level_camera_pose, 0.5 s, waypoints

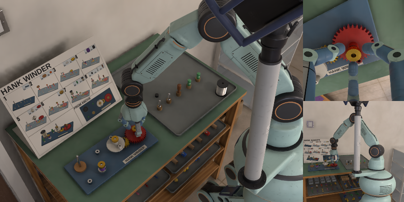R -60 1095 801, 1 100 0, 98 -1 -19, 33, tips 0 -24 146, 21 13 146, -22 12 146. Base. Camera 1162, 0 76 65, 100 0 0
R485774450501600500598499481033t500500500i500500500m500500500 B500500500

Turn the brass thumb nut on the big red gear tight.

R485774450501600500592499461019t500507500i493495500m506497500
